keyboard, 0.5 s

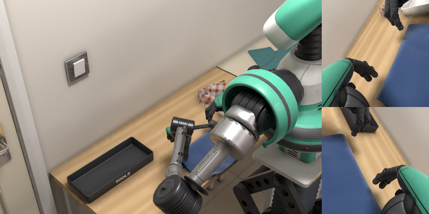R 200 1139 1344, -1 100 -4, -99 0 14, 80, tips 15 -1 124, 24 94 126, 6 95 125, -10 40 66, -22 39 60. L 49 1137 1204, 3 100 2, 11 1 -99, 81, tips 15 1 124, 23 -94 126, 7 -95 125, -10 -41 66, -21 -40 60. Base. Camera 1227, -2 62 78, 100 3 0

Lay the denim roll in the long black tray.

R> a9 f4 w11 k1 e17 x1 L> a11 f3 w9 q17 l1 x1
